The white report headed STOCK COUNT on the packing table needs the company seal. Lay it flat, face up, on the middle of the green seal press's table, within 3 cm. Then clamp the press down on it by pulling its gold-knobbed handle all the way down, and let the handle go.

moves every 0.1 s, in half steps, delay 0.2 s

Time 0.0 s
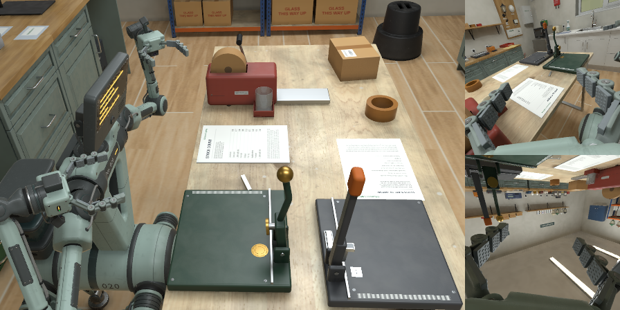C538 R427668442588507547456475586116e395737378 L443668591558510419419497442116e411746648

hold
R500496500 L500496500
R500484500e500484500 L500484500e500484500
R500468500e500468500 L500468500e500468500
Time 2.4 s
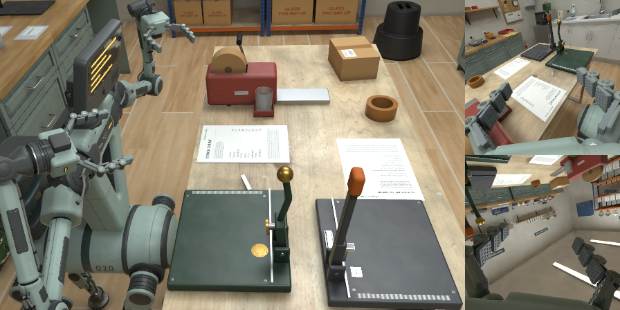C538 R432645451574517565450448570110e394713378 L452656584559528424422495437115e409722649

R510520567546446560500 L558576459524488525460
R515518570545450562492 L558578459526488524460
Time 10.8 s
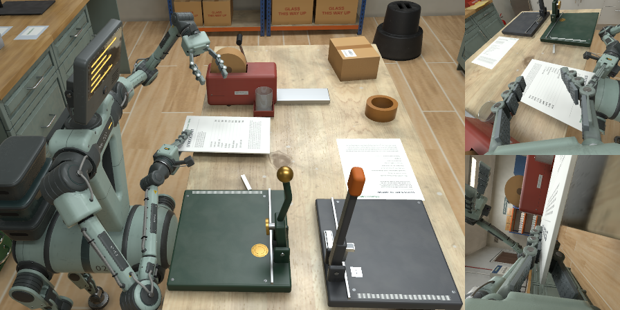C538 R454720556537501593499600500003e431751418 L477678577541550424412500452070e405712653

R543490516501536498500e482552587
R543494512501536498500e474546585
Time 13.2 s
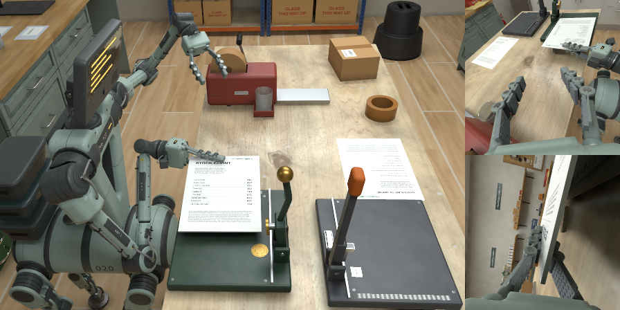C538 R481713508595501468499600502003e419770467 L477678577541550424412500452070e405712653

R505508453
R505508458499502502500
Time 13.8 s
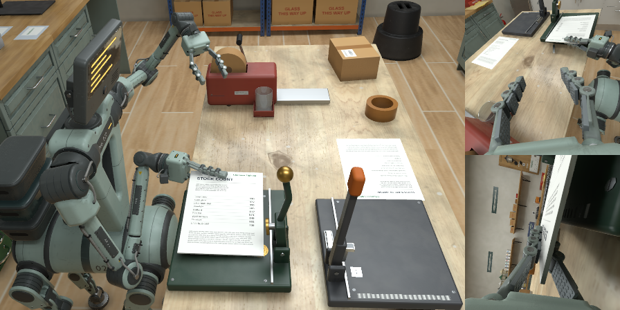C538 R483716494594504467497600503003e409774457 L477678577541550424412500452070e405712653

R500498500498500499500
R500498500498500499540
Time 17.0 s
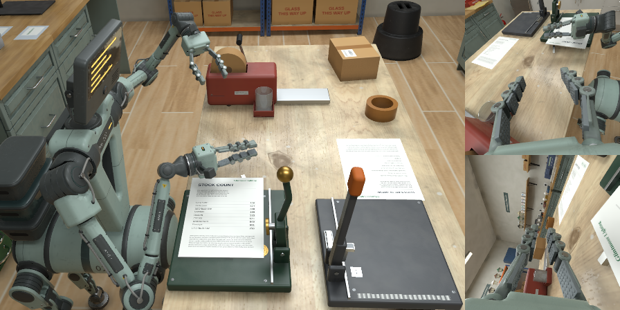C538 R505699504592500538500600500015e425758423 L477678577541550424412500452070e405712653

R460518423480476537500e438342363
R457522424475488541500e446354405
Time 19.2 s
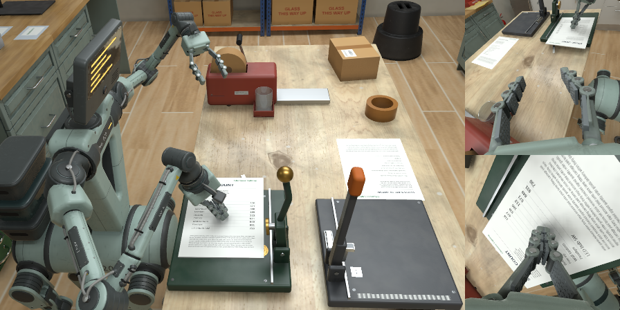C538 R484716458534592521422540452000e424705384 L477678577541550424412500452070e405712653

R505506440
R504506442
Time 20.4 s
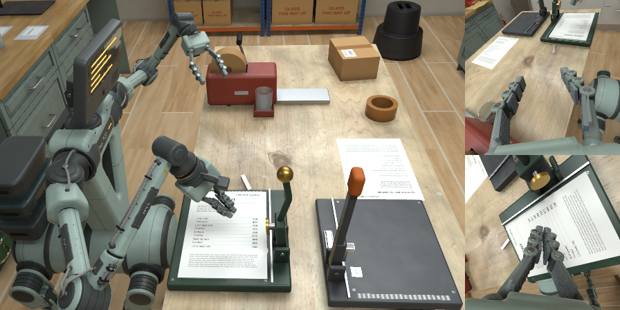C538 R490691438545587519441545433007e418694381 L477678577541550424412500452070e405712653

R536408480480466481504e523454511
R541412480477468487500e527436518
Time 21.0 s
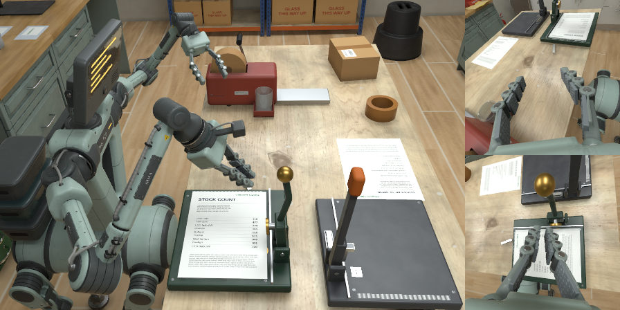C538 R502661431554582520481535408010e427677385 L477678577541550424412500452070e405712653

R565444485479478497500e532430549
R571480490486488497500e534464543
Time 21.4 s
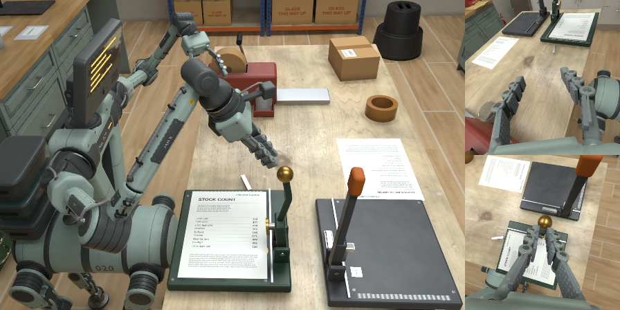C538 R514645427549585517502518402014e434658396 L477678577541550424412500452070e405712653

R543552508
R530550508
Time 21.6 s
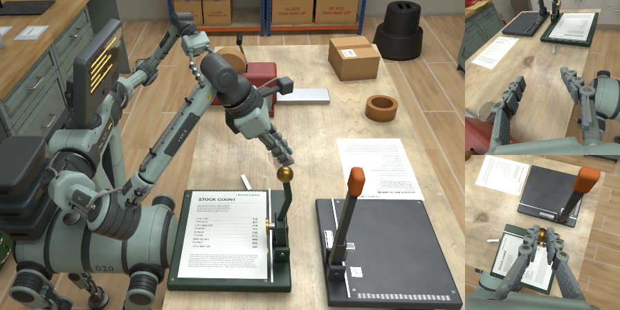C538 R523646427549586516505516401014e438656400 L477678577541550424412500452070e405712653

R520542505
R509524504
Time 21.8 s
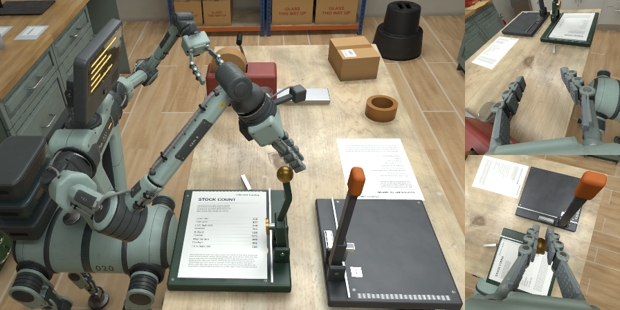C538 R528651428550585516505516401014e440659400 L477678577541550424412500452070e405712653

hold
R500500500
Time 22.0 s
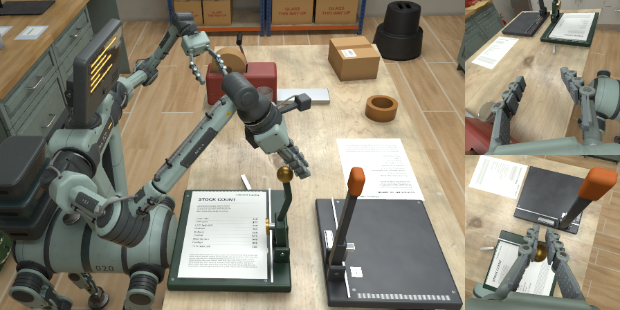C538 R530656429550585516504516401014e440661399 L477678577541550424412500452070e405712653

hold
hold
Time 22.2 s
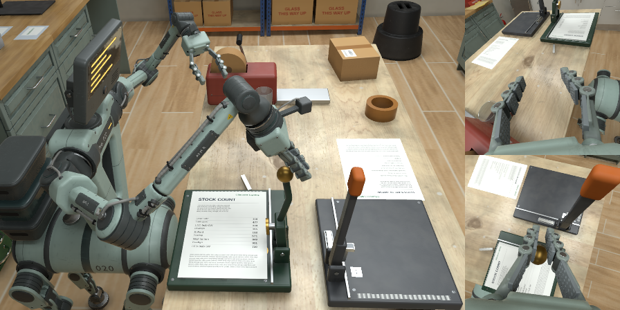C538 R530657429550585516504516401014e440662399 L477678577541550424412500452070e405712653

hold
R472506502502498496500
R440512504506496492500
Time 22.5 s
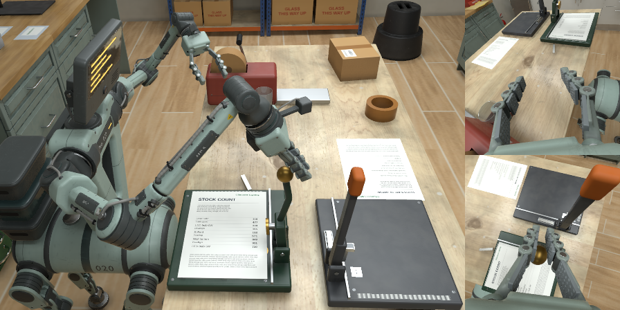C538 R530657429550585516504516401014e440662399 L477678577541550424412500452070e405712653

R417514502509494486500
R407520504510492485500
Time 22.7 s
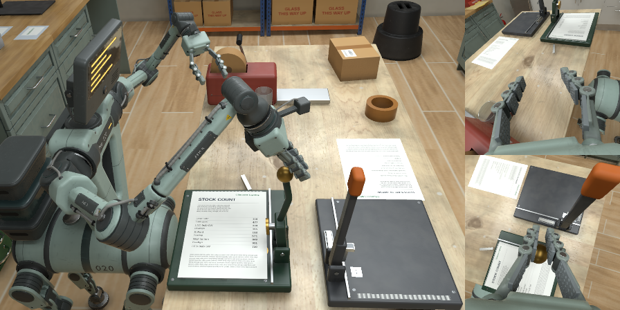C538 R528657429551584516505516401014e438663397 L477678577541550424412500452070e405712653

R401532507512490484500e396550436
R401542507512490484500
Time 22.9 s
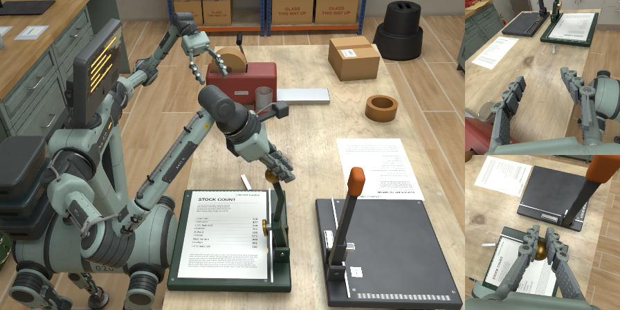C538 R519658430556581520508519402014e431668390 L477678577541550424412500452070e405712653

R406552506511488486500
R416558504511488486500
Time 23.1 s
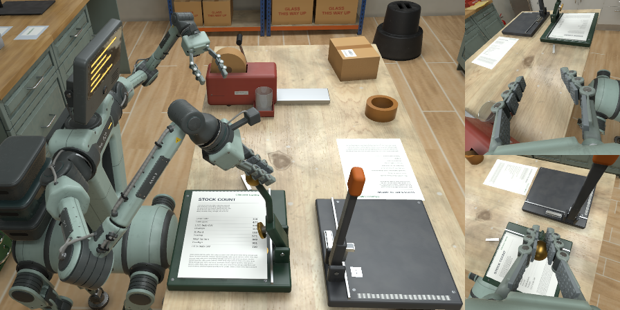C538 R508661430561575525512522403014e419674382 L477678577541550424412500452070e405712653

R427564504511490486500
R434566503509490486500
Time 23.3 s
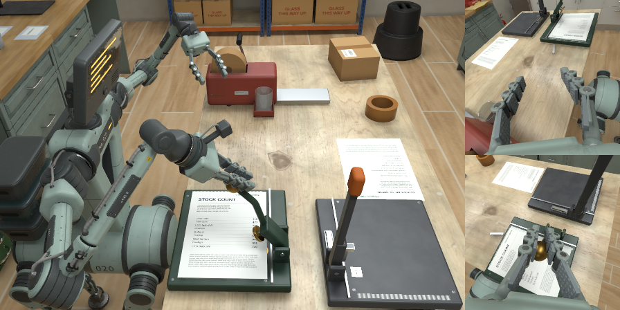C538 R498666431565570531518525405014e406680377 L477678577541550424412500452070e405712653

R445566502508488484500
R457562501507490481500
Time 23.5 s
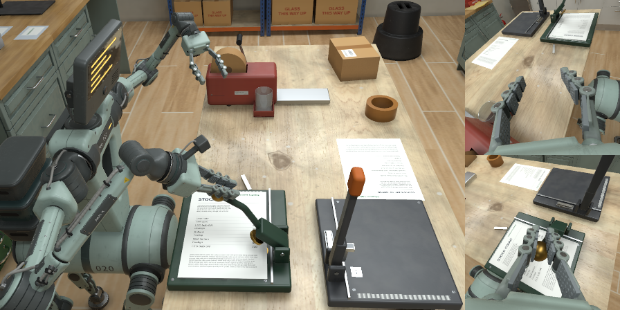C538 R489672432568564536523528407014e390685374 L477678577541550424412500452070e405712653

R466556501504492482500
R475548501503492484500
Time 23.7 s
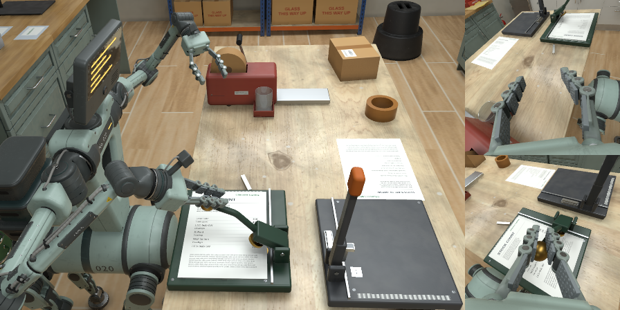C538 R483679432571558540529529409014e374688375 L477678577541550424412500452070e405712653

R479542501503492484500
R482540500501494485500
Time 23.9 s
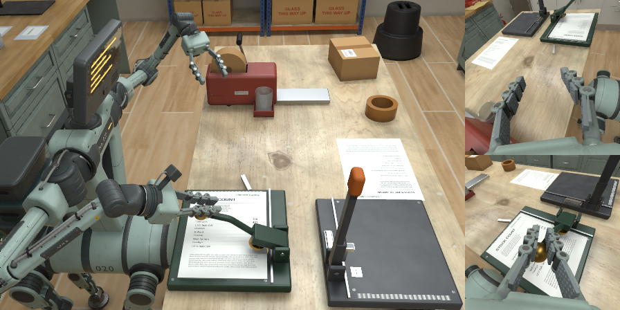C538 R479685432574552543533528410014e362689377 L477678577541550424412500452070e405712653

R484540501500496491500
R484546501499498497500
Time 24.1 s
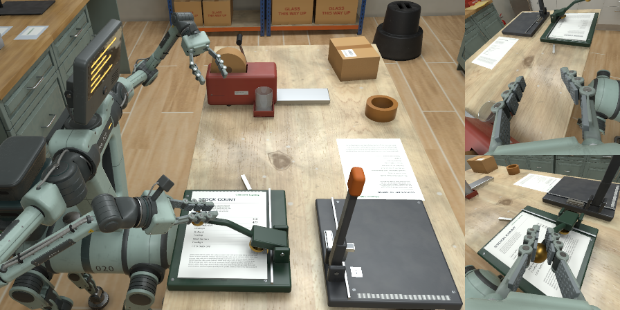C538 R477689432576545546538527411014e354690380 L477678577541550424412500452070e405712653

R484550501498498499500
R483558503498496499500
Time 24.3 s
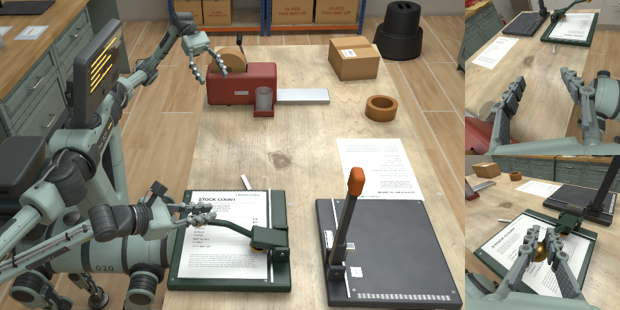C538 R477690432579538547541524412014e349692382 L477678577541550424412500452070e405712653

R483562503497496501500
R486564502497498501500
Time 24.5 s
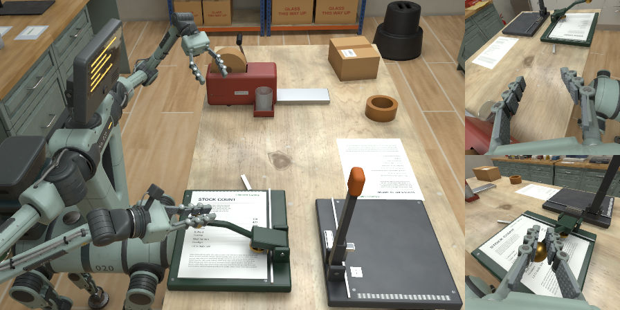C538 R476691432581535547541522412014e347693383 L477678578541550424412500452070e405712653

R488564503496498500500
R488566503496496500500
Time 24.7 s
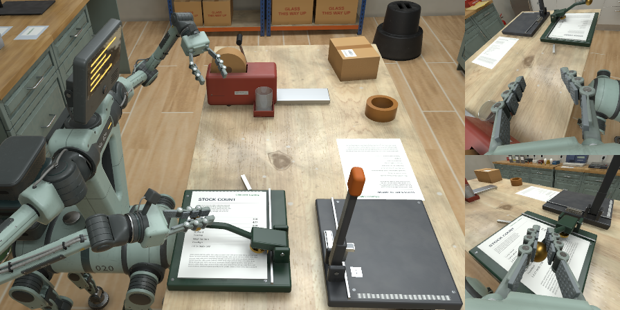C538 R475693432582532547542521412014e344694385 L477678577541550424412500452070e405712653

R490566502497496501500
R492566503496498503500
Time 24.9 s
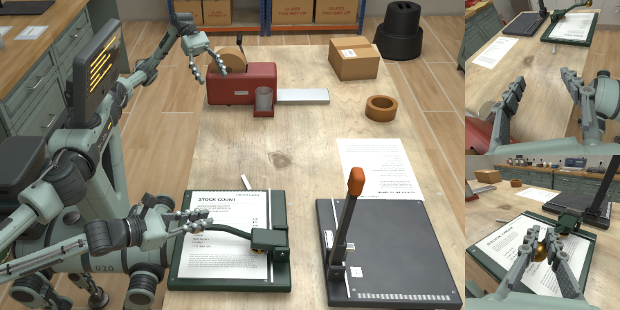C538 R474695432584529546543519411014e342695386 L477678577541550424412500452070e405712653

R496558503497498507500
hold
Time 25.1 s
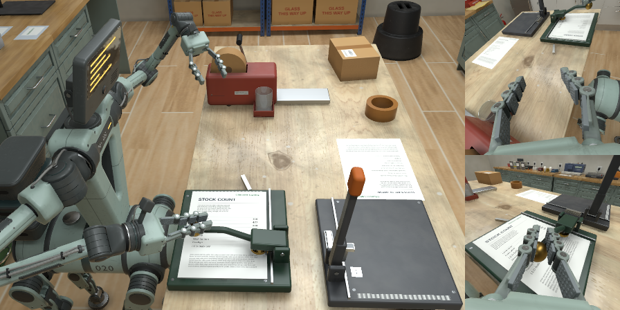C538 R473698432585525547544517412014e340698388 L477678578541550424412500452070e405712653

hold
R498538504
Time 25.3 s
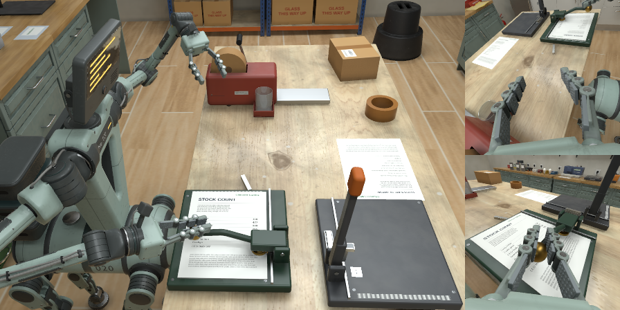C538 R473700432586524546543515411013e338699389 L477678577541550424412500452070e405712653

hold
R500536504500496513500
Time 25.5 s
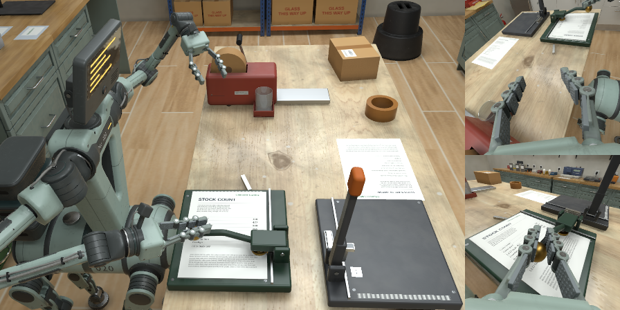C538 R473700432586524546543515411013e338699389 L477678577541550424412500452070e405712653

R501516503500496522500
R505494504500496531500e532470475
R511474501499498533500
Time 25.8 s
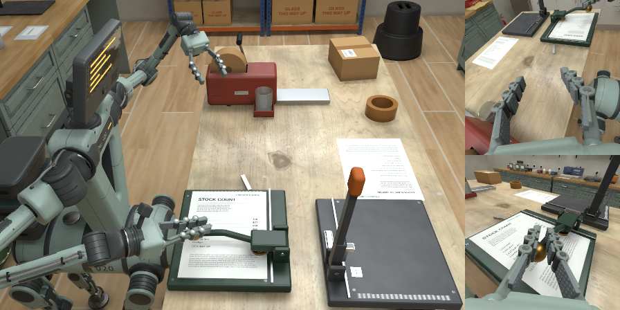C538 R473700432586524546544515411013e338699389 L477678577541550424412500452070e405712653

R518456500500500531500
R525444499501504530500
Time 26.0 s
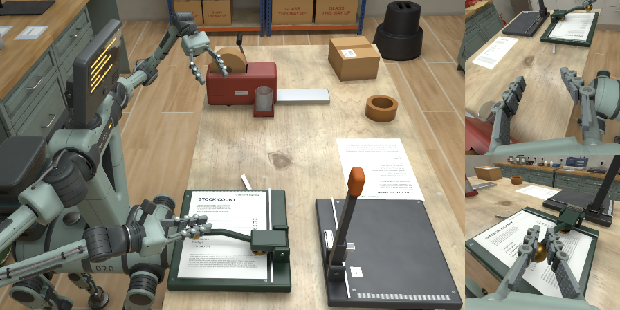C538 R473699432582532547543519412014e341696387 L477678577541550424412500452070e405712653

R531442500499508530500
R543434499494510530500
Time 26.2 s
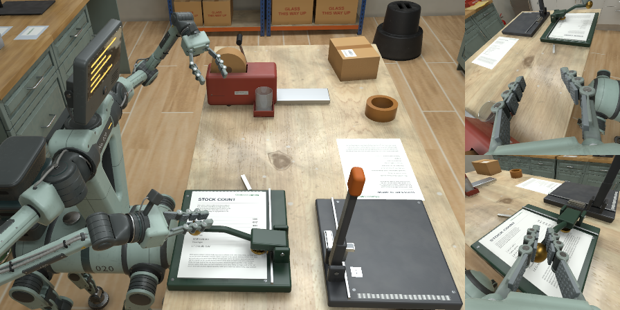C538 R475694432578541547540524412014e348692383 L477678577541550424412500452070e405712653

R553428497492510530500
R562428497492510525500
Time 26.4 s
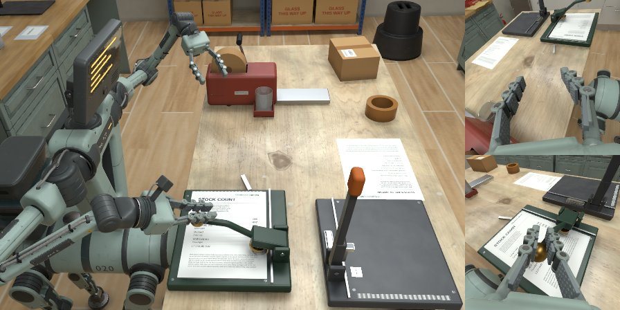C538 R478687432574550544535528410014e358689379 L477678577541550424412500452070e405712653

R569430496492512521500
R575438496491512518500e658470519
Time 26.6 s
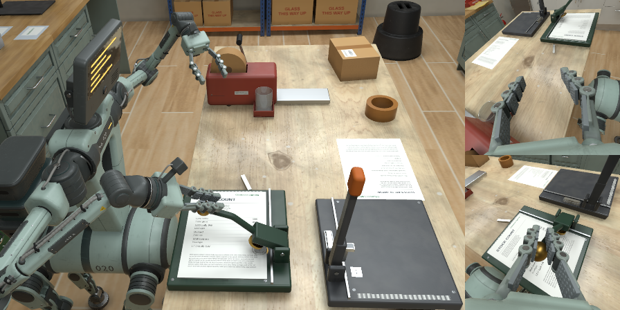C538 R483679432569560540529528408014e375687375 L477678577541550424412500452070e405712653

R581444497490512515500e640458532
R587452495490512515500e626452543
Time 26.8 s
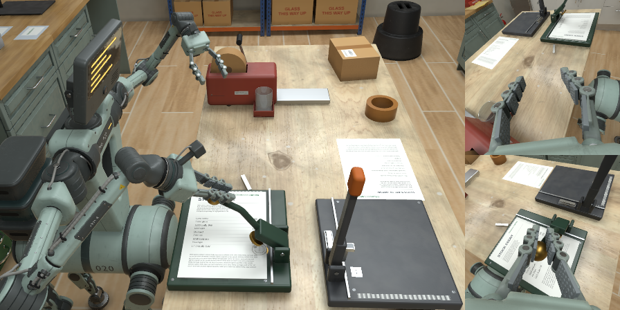C538 R491672431566567536523528407014e395685375 L477678577541550424412500452070e405712653

R591462495489510517500e612448552
R591470495488510516500
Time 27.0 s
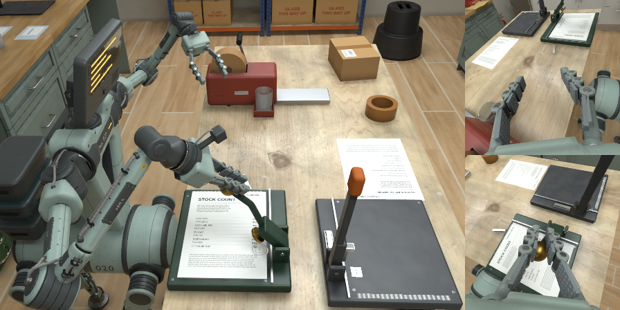C538 R499665431562572531517526405014e410680378 L477678577541550424412500452070e405712653

R589478494489510514500
R578488496490508511500
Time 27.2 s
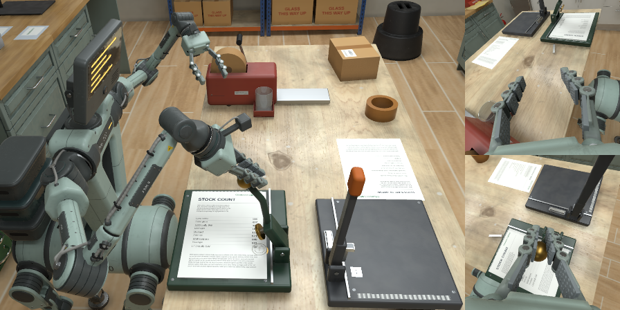C538 R509661430558577526513523404014e423675384 L477678577541550424412500452070e405712653

R562494497491506509500
R544488497
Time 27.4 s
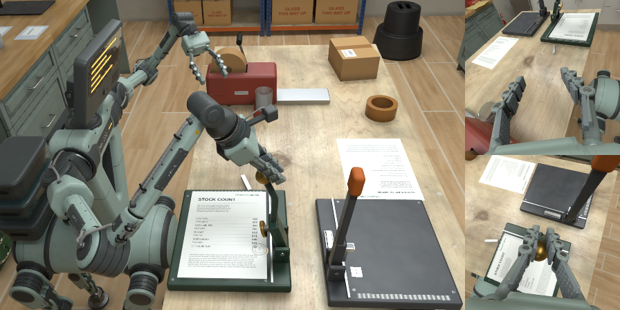C538 R519659430553582521508520402014e433669391 L477678577541550424412500452070e405712653

R529480496497504501511
R505466494
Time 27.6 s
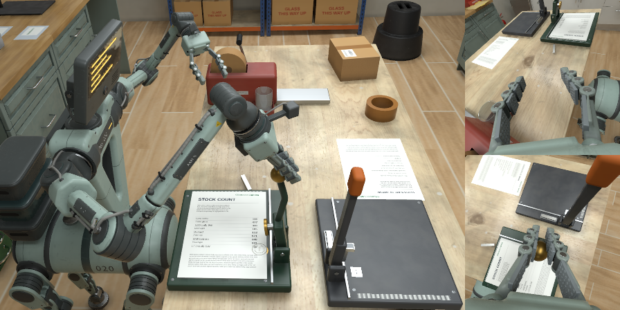C538 R526658429550585518506517402014e439666396 L477678577541550424412500452070e405712653

R484456492499502497530
R462446491
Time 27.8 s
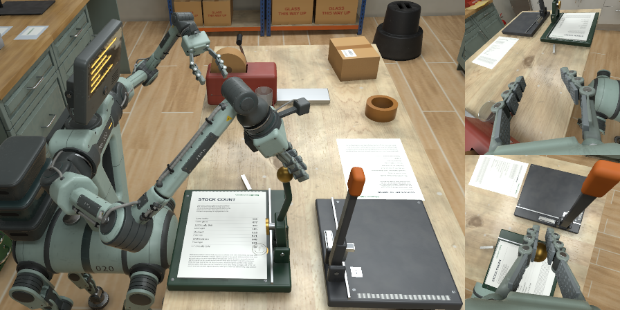C538 R529656429549585516505516401014e442663399 L477678577541550424412500452070e405712653

R449444491500500500540e477470493
R434458495500500500533e458472477
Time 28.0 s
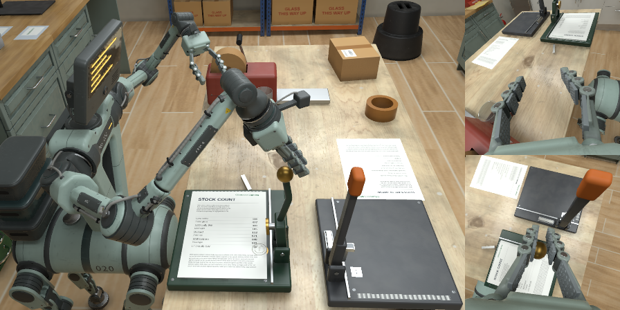C538 R528651428550585516504516401020e441661400 L477678577541550424412500452070e405712653

R420476499500500500536e440480464
R420488499e441490465
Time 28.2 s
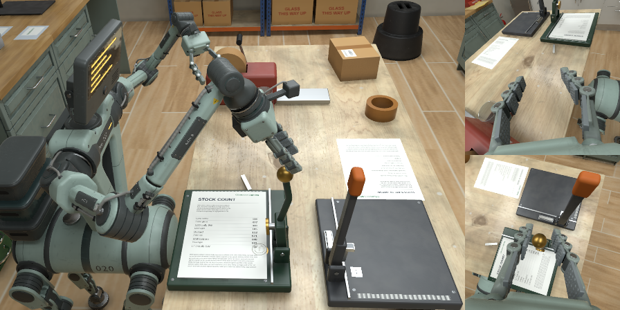C538 R522645427550585516504516401045e439658400 L477678577541550424412500452070e405712653

R428492501499500502516e450494471
R445496502e461496479
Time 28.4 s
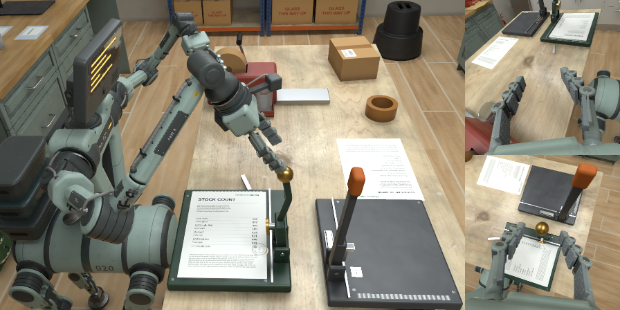C538 R514642427551585515504516401074e432656396 L477678577541550424412500452070e405712653

R461496503
R479498501
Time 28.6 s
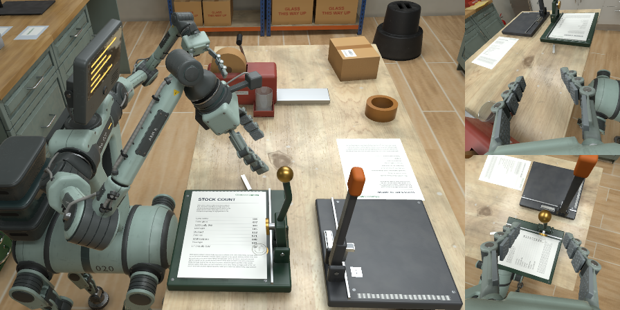C538 R505641427551585515504515401086e427655392 L477678577541550424412500452070e405712653

hold
R500502500502500501500
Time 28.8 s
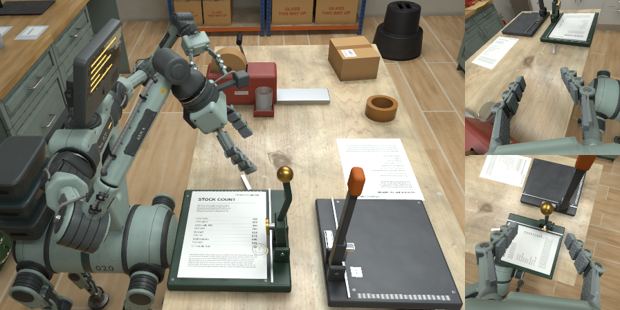C538 R501641427551585515504515401090e424655391 L477678577541550424412500452070e405712653

hold
hold
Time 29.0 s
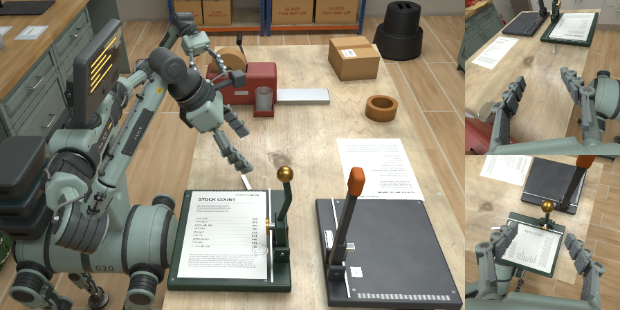C538 R500641427550585515504515401089e423655391 L477678577541550424412500452070e405712653

hold
hold
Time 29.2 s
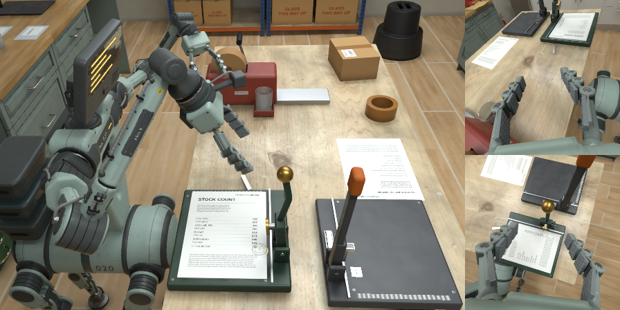C538 R500641427550585515504516401090e423655390 L477678577541550424412500452070e405712653

hold
hold
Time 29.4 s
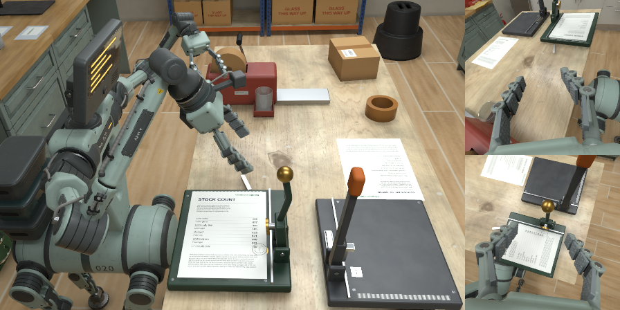C538 R500641427550585516504516401090e423655390 L477678577541550424412500452070e405712653

hold
hold
